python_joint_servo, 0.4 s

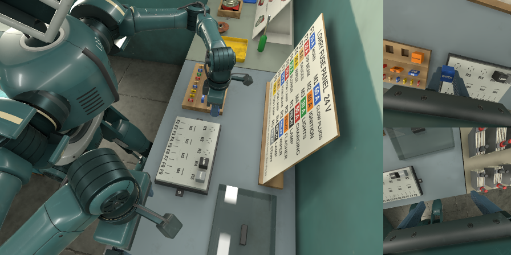R joints 107 73 -77 119 -71 112 -129, 342 -317 251, 0 0 -100, 0 -100 0, 110. L joints 80 32 -76 104 -96 100 -111, 437 107 105, -1 0 -100, -2 -100 0, 27. Torso joints 368. Base. Camera 473 -401 726, -13 55 -82, 98 21 -2
right.servo_j([1.863, 1.272, -1.343, 2.085, -1.231, 1.958, -2.252])
right.gripper.move(0.110)
left.servo_j([1.396, 0.565, -1.324, 1.817, -1.671, 1.753, -1.932])
left.gripper.move(0.027)
torso.move(0.368)
base.move(0.000, 0.000, 0.000)

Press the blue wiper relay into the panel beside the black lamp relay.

left.servo_j([1.420, 0.277, -1.359, 1.657, -1.697, 1.746, -1.805])
left.gripper.move(0.000)
